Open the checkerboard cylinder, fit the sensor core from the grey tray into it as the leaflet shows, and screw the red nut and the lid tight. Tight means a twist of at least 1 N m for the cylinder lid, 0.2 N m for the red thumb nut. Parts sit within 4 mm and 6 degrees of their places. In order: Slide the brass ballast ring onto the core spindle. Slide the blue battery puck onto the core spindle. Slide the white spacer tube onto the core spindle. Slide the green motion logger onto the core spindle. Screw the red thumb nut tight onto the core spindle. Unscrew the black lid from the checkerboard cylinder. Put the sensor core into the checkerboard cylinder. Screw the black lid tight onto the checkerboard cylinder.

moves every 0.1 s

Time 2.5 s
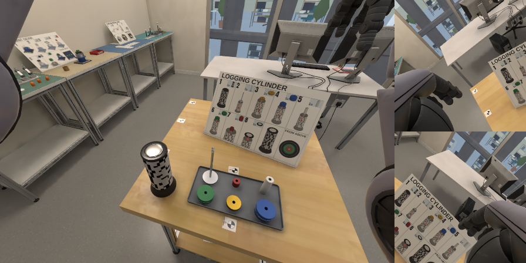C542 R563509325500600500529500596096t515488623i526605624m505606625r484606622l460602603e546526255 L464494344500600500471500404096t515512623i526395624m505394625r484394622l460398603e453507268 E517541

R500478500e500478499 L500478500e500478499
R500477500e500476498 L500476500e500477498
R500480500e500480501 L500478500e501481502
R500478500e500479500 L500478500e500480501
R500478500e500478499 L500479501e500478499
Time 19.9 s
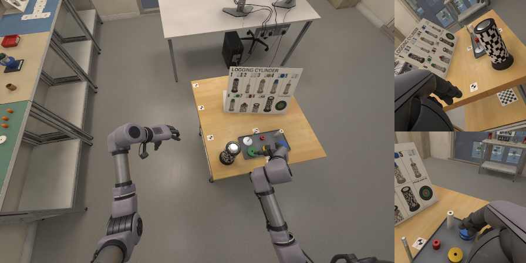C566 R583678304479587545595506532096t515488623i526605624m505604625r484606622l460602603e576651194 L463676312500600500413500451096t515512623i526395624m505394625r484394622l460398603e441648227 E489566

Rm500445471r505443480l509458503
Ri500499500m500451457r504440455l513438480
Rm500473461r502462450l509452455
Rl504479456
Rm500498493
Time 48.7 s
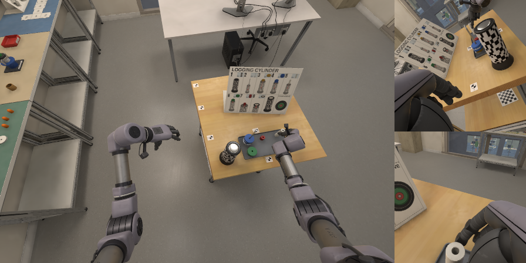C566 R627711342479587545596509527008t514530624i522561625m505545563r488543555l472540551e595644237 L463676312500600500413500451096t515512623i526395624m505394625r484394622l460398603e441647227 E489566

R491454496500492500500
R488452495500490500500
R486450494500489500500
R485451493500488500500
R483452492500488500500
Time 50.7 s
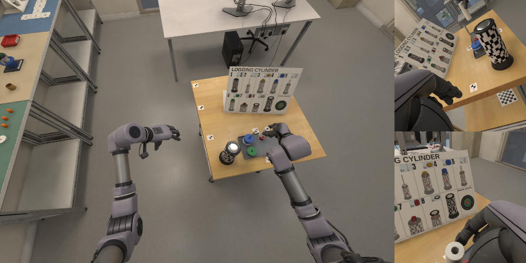C566 R583672327461587532574509566008t515530624i522562625m505545563r488543555l472541551e597646215 L463676312500600500413500451096t515512623i526395624m505394625r484394622l460398603e441647227 E489566

R488501525
R492500514
R497501505
R501504500
R501507500
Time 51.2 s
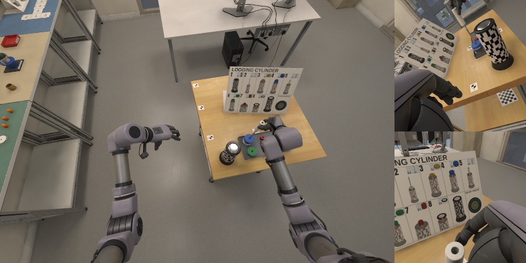C566 R580673334462587532574509566008t515530624i522562625m505545563r488543555l472541551e589649222 L463676312500600500413500451096t515512623i526395624m505394625r484394622l460398603e441647227 E489566

R500510500
R500509500
R500505499
hold
hold
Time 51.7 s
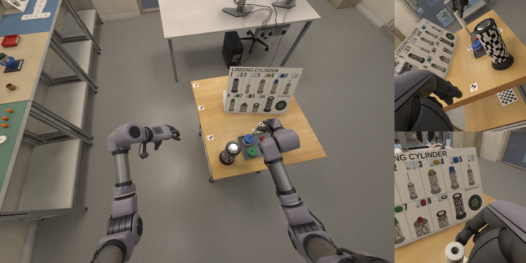C566 R580676334462587532575509566008t515530624i522562625m505545563r488543555l472541551e588650221 L463676312500600500413500451096t515512623i526395624m505394625r484394622l460398603e441647227 E489566

hold
R500517500
R500534500
R500540499
R500539500
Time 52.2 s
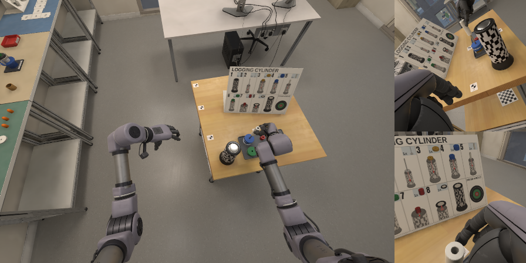C566 R580690334462587532574509566008t515530624i522562625m505545563r488543555l472541551e585651220 L463676312500600500413500451096t515512623i526395624m505394625r484394622l460398603e441647227 E489566

R500538500
R500534500
R500525500
R500514500
R500505500
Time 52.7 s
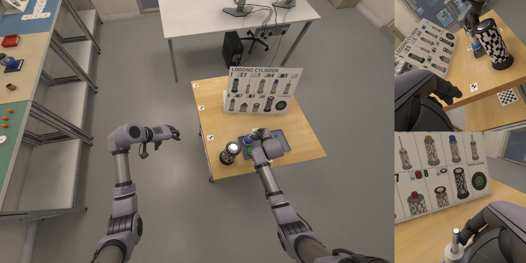C566 R580703334462587532574509566008t515530624i522562625m505545563r488543555l472541551e580652220 L463676312500600500413500451096t515512623i526395624m505394625r484394622l460398603e441647227 E489566

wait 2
Rt503511497i499489496
Rt499500500i500499500
Rt500499500i500501500
hold
Rt501500500i500501500
Rt500499500i500501500
Rt500495500i500505500m500500501
Rt500492500i501508500m500499505r500498505l500498504
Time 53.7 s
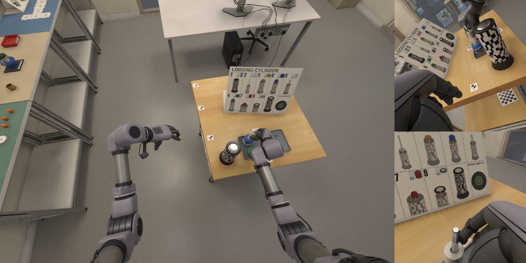C566 R580704334462587532575509566013t515527624i522565625m505545563r488543555l472541551e580652220 L463676312500600500413500451096t515512623i526395624m505394625r484394622l460398603e441647227 E489566

R500500500t500494500i501506500m500498507r500499505l500499504
Rt500497500m500498508r500499505l500499504
Rm500500506r500499505l500499504
Rr500499505l500499504
Rm500501502r500499504l500499503
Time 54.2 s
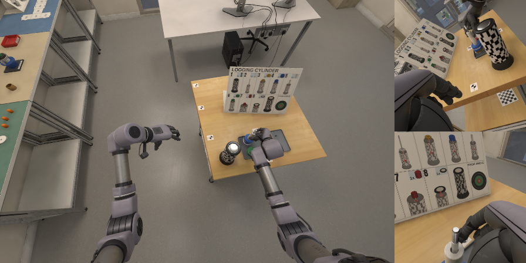C566 R580704334462587532575509566021t515521624i523571625m505543572r489541563l473539557e580652220 L463676312500600500413500451096t515512623i526395624m505394625r484394622l460398603e441647227 E489566

Rl500499502
Rm500500501
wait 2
R508490490500502500500t500497500i500504500
R514483479500505500500t500493500i501508500
R509497473500509499500t500490500i501510500
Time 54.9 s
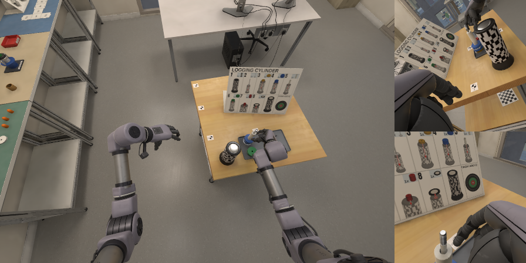C566 R583700329463587534577508563026t515518624i523575626m505544574r489540566l473537559e584651215 L463676312500600500413500451096t515512623i526395624m505394625r484394622l460398603e441647227 E489566

R497516474500513499500t500489500i501511500
R490526474501515499500t500488500i501511500
R491527474501515499500t500491500i501509500
R493527474501515499500t500494500
R492525477501514499500i500502500
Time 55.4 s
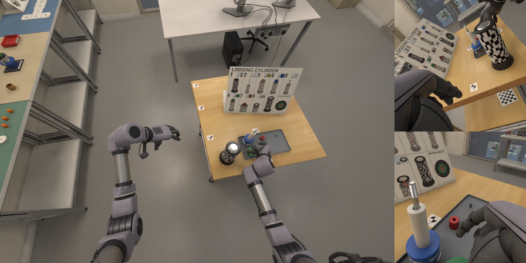C566 R581712315475587543591506540049t515503624i524590626m505544574r489540566l473537559e572653204 L463676312500600500413500451096t515512623i526395624m505394625r484394622l460398603e441647227 E489566

R494516486500508500500
R498505495500503500500
hold
hold
R509511507
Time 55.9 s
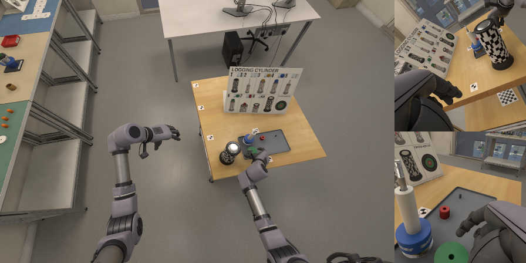C566 R580716311479587545594506533050t515502624i524591626m505544574r489540566l473537559e568653202 L463676312500600500413500451096t515512623i526395624m505394625r484394622l460398603e441647227 E489566

R516521513
R512522510
R504519503
R500512500
hold
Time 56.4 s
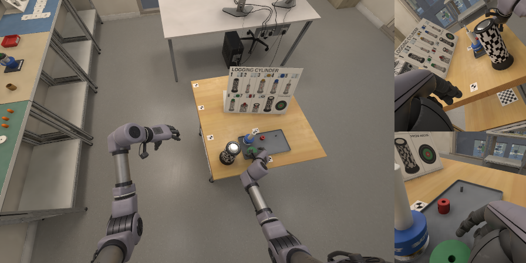C566 R584726315479587545594506533050t515502624i524591626m505544574r489540566l473537559e571654209 L463676312500600500413500451096t515512623i526395624m505394625r484394622l460398603e441647227 E489566

hold
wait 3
Rt500504500i499496500
Rt500505500i499495500
Rt500505500i499495500
Rt500505500i499495500
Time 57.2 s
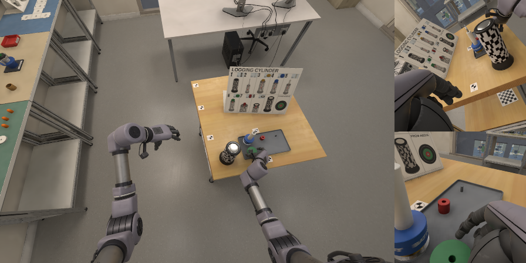C566 R584726315479587545594506533043t515506624i524586626m505544574r489540566l473537559e571654209 L463676312500600500413500451096t515512623i526395624m505394625r484394622l460398603e441647227 E489566

Rt500504500i499495500
Rt500504500i499495500
Rt500503500i499495500
Rt500503500i499495500
Rt500503500i499495500
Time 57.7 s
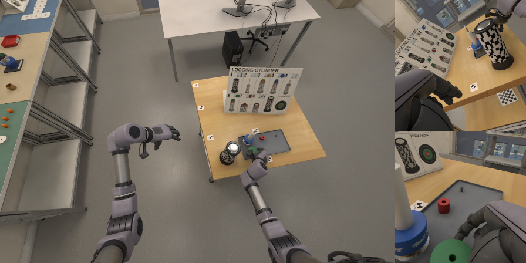C566 R584726315479587545594506533035t515511624i523579626m505544574r489540566l473537559e571654209 L463676312500600500413500451096t515512623i526395624m505394625r484394622l460398603e441647227 E489566

Rt501504500i500495499
Rt501516498i499485497m500500497r500500498l500500498
Rt502526496i498475494r500500497
Rt502529495i498473493m500500497l500500497
Rt503530494i498471492m500500497r500500497
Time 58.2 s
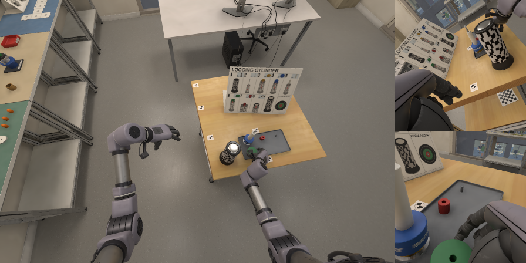C566 R584726315479587545594506533032t513513624i523577625m505544571r489540563l473537557e571654209 L463676312500600500413500451096t515512623i526395624m505394625r484394622l460398603e441647227 E489566

Rm500500497r500500497l500500498
Rt505530494m500500497l500500498
Rm500500497r500500497l500500498
R501492500500499500500
R501477500m500500497r500501497l500501498
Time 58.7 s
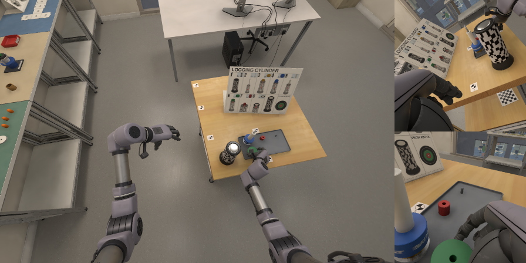C566 R584723315479587545594506533032t513513624i523577625m505544566r488540558l473537554e571654209 L463676312500600500413500451096t515512623i526395624m505394625r484394622l460398603e441647227 E489566

R501463502500497500500
R501454504500494500500m500500497r500501498l500501498
R502452504500493500500
R503450504500492500500
R503450505500491500500t506530494m500501499r500501499l500501499
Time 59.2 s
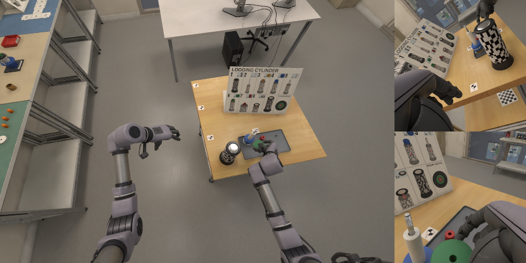C566 R585697317473587542589506544032t513513624i523577625m505544563r488542556l473539552e579652203 L463676312500600500413500451096t515512623i526395624m505394625r484394622l460398603e441647227 E489566

R504451507500490500500
R508459514500488500500
R514473524500485500500
R513485524500487500500
R507494512
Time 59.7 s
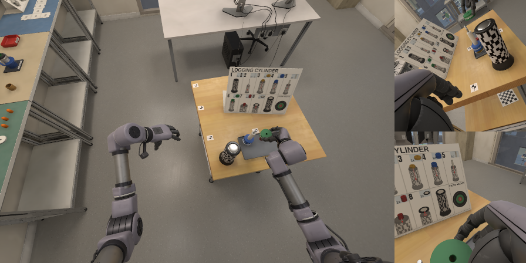C566 R590681326465587535577505563033t514513624i523577625m505545562r488543555l472540551e598646210 L463676312500600500413500451096t515512623i526395624m505394625r484394622l460398603e441648227 E489566

hold
hold
hold
R491500508
R481501515
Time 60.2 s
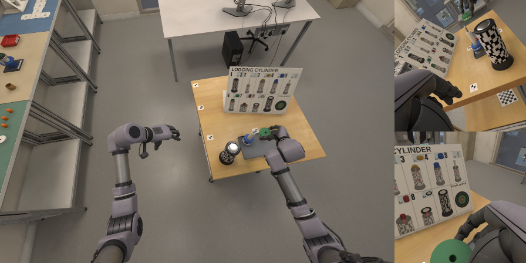C566 R587681328465587535577506563033t514513624i523577625m505545562r488543555l472540551e596646212 L463676312500600500413500451096t515512623i526395624m505394625r484394622l460398603e441647227 E489566

R477501519
R480501517
R488500511
R496501504
R501505500
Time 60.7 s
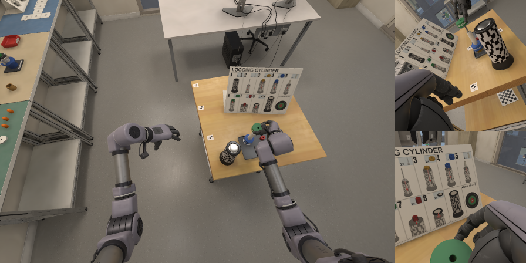C566 R581682334465587535577505563033t514513624i523577625m505545562r488543555l472540551e584651220 L463676312500600500413500451096t515512623i526395624m505394625r484394622l460398603e441647227 E489566

R500508499
R499509499
R500509500
hold
hold
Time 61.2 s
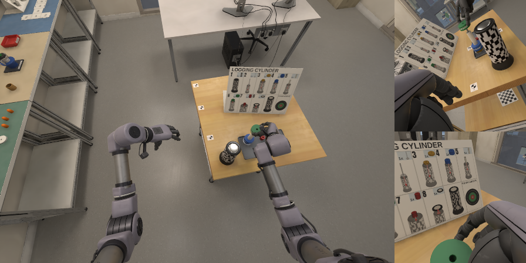C566 R580686334465587535577506563033t514513624i523577625m505545562r488543555l472540551e583652219 L463676312500600500413500451096t515512623i526395624m505394625r484394622l460398603e441647227 E489566

R500500500
hold
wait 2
R500510500
R500520500
R500519500
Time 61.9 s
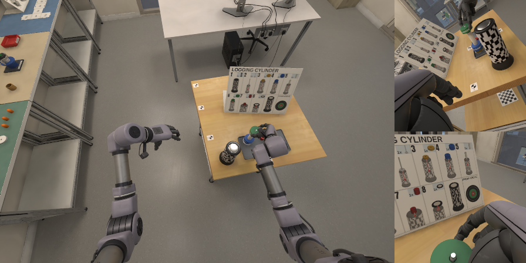C566 R580692334465587535577506563033t514513624i523577625m505545562r488543555l472540551e581652219 L463676312500600500413500451096t515512623i526395624m505394625r484394622l460398603e441647227 E489566

R500511500
hold
hold
Rt504523496i498478495l500501500
Rt501508499i499492499
R500501500t500499500i500501500l500499500
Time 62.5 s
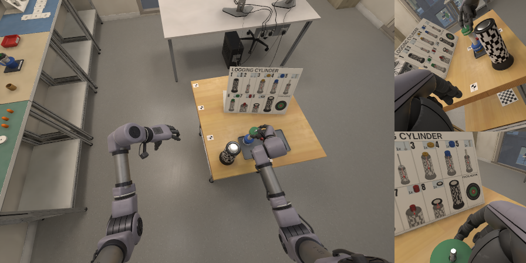C566 R580693334465587535577506563034t515512624i523577625m505545562r488543555l472540551e581652219 L463676312500600500413500451096t515512623i526395624m505394625r484394622l460398603e441647227 E489566

Rl500499500
Rt500499500
Ri500501500
Rt500498500i500502500
Rt500494500i500507500m500499503r500499503l500499502
Rt501496500m500499506r500498506l500499504
Rm500500507r500497507l500499505
Rt500501500i500501500m500500506r500499506l500499505
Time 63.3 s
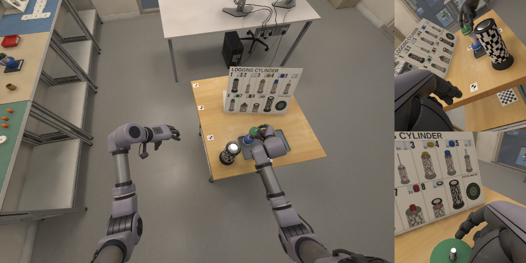C566 R580694334465587535577506563043t515506624i524586625m505544568r489540561l473538555e581652219 L463676312500600500413500451096t515512623i526395624m505394625r484394622l460398603e441647227 E489566

Rt500501500m500500506r500500505l500499504
Rl500500503
hold
Rm500500501
R501498499
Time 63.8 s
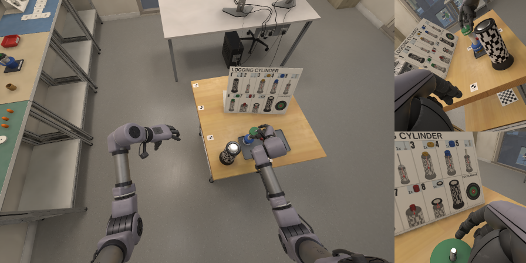C566 R580693334465587535577506563043t515507624i524586625m505544574r489540566l473538559e581652219 L463676312500600500413500451096t515512623i526395624m505394625r484394622l460398603e441647227 E489566

R506489494
R512480488
R515476486
R513477487
R508486492
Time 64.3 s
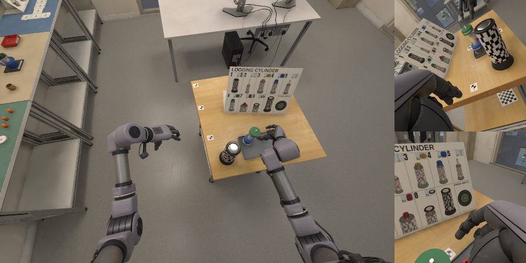C566 R586683328465587535577505563043t515507624i524586625m505544574r489540566l473538559e592649213 L463676312500600500413500451096t515512623i526395624m505394625r484394622l460398603e441647227 E489566

hold
hold
hold
R500499500
Rt500498501i500503501m500500505
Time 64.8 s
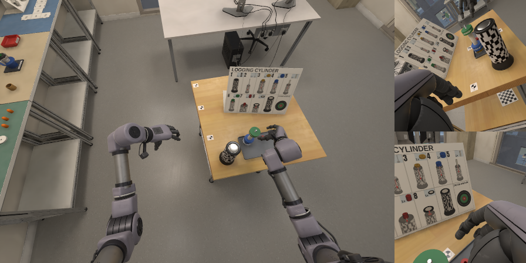C566 R587682327465587535577506563043t515507624i524586625m505544574r489540566l473538559e593648213 L463676312500600500413500451096t515512623i526395624m505394625r484394622l460398603e441647227 E489566

Rt500492501i501509501m500505523
Rt500486500i501516500m500528544
Rt500484498i502515498m500552543
Ri501510498m500555526
Rm500537507
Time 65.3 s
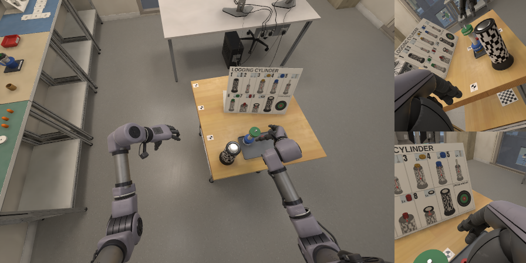C566 R587682327465587535577506563095t515489623i526603625m505596626r489540566l473538559e593648213 L463676312500600500413500451096t515512623i526395624m505394625r484394622l460398603e441647227 E489566

Rm500517500
hold
R501501500500498500500t500501500i500498500m500497500
R504505502500492497500t500504501i499494501m500492500
R507510503500486495500t500508501i499492500m500489500
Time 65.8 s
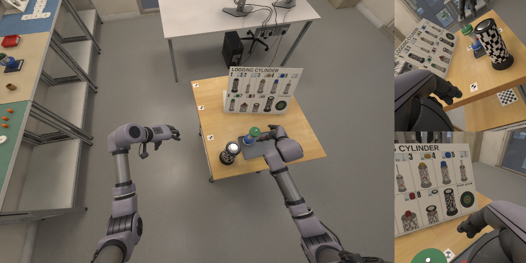C566 R588684328465588532572503570093t515491624i525598627m505600625r489540566l473538559e595647213 L463676312500600500413500451096t515512623i526395624m505394625r484394622l460398603e441647227 E489566

R507512503500484494500t500510501i499492499m500489500
R507511503501483494500t500511500m500489500
R507511504501483494500t500511500i499494499m500489500
R508511504500483494500t500511500i499493500m500489500
R507511504500482494500t500511500i499490500m500489500
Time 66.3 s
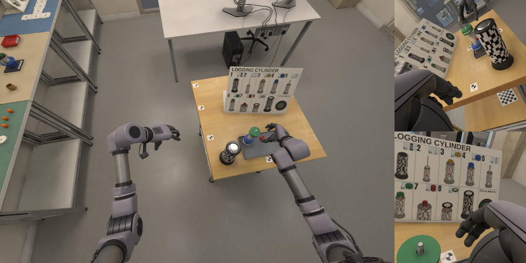C566 R592691329466592521545496589062t515508624i524587625m505583625r489540566l473538559e603643215 L463676312500600500413500451096t515512623i526395624m505394625r484394622l460398603e441647227 E489566

R507511503500483494500t500511500i499490500m500495500
R507512503501483493500t500509500i499490500m500495500
R507512504501483493500t500503500i500495500m500496500
R507511504500483494500t500503500i500496500
R507511503500483494500
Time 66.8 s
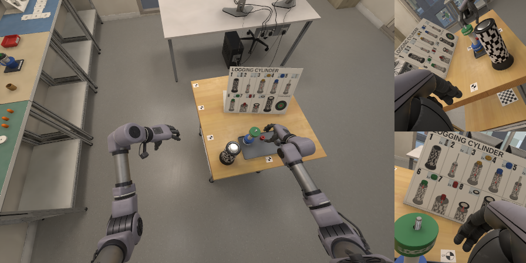C566 R596697331472595512513492599043t515517624i523576625m505575625r489540566l473538559e607641220 L463676312500600500413500451096t515512623i526395624m505394625r484394622l460398603e441648227 E489566

R507511503500482494500t501512498i499494499m500495499r500500498l500500498
R507512503500482494500t500501500i500499500m500500501r500500501l500499500
R507511503500483493500m500501500r500500501l500500501
R507511503500483493500
R507511503501483494500
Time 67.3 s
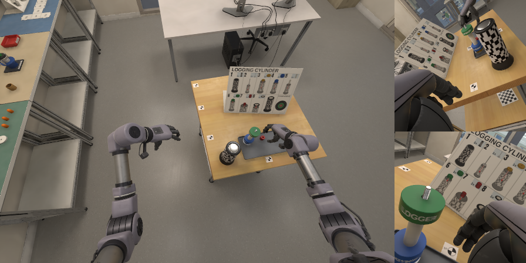C566 R600704332482598504479492597040t515519624i523574625m505575625r489540566l473538560e609638228 L463676312500600500413500451096t515512623i526395624m505394625r484394622l460398603e441647227 E489566

R507512504501483494500
R506512503500482494500
R506512503500482493500
R507511503500483493500
R506512503500483494500
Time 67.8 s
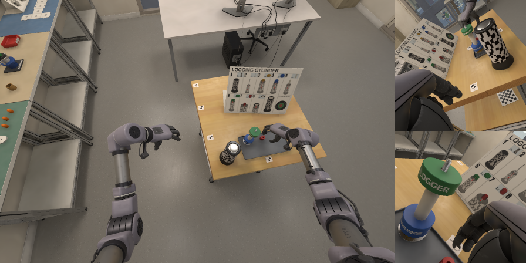C566 R604711334493600501447496585040t515519624i523574625m505575625r489540566l473538560e606637238 L463676312500600500413500451096t515512623i526395624m505394625r484394622l460398603e441647227 E489566

R506512503500483494500
R506510502500484494500
R504506501500489496500
hold
hold
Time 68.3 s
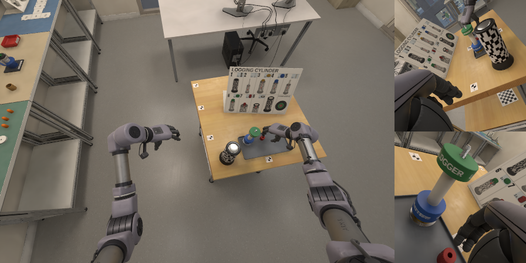C566 R606714335499600500432499573040t515519624i523574625m505575625r489540566l473538560e603636247 L463676312500600500413500451096t515512623i526395624m505394625r484394622l460398603e441648227 E489566

hold
R493511506
R487521511
R487522510
R495518504
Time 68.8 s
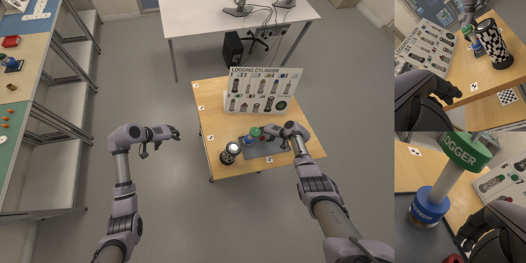C566 R602722338499600500432499573040t515519624i523574625m505575625r489540566l473538560e596636255 L463676312500600500413500451096t515512623i526395624m505394625r484394622l460398603e441648227 E489566

R500511500
R500503500
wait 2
Rt500504500i500497500m500497500
Rt500505500i500495500m500495500
Rt500505500
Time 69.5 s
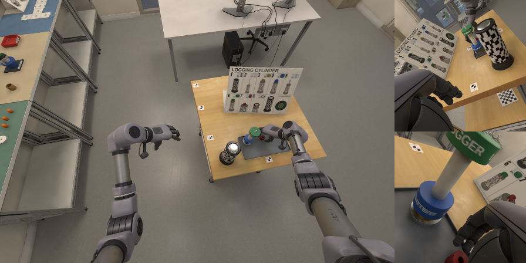C566 R602724338499600500432500573037t515521624i523573625m505573625r489540566l473538560e594635258 L463676312500600500413500451096t515512623i526395624m505394625r484394622l460398603e441647227 E489566

Rt500504500i500495500m500495500
Rt500504500i500495500m500496500
Rt500504500i500495500m500496500
Rt500504500i500495500m500495500
Rt500504500i500495500
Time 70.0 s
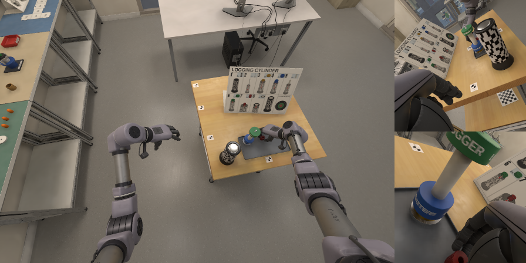C566 R602724338499600500432500573022t515528624i522564625m505566625r489540566l473538560e594635258 L463676312500600500413500451096t515512623i526395624m505394625r484394622l460398603e441647227 E489566

Rt500504500i500495500m500495500
Rt500499500i500495500m500501500
Rt500505499i500498499m500498499
Rt501514496i500495498m500494497r500500497l500500498
Rt502522493i499493497m500490496
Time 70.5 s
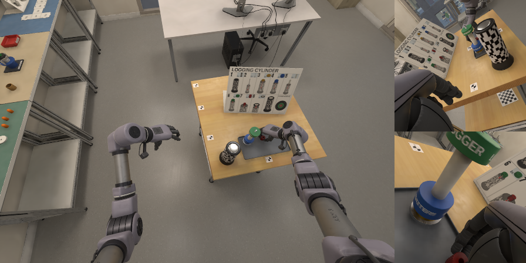C566 R602724338499600500432500573017t515530624i522560625m505564625r489540566l473538560e594635258 L463676312500600500413500451096t515512623i526395624m505394625r484394622l460398603e441647227 E489566

Rt502516495i500494498m500492497r500500497l500500497
Ri499493498m500491497r500500497
Rr500500497l500500498
Rt501516495m500490496r500500497l500500498
Ri499492497r500500497l500500498
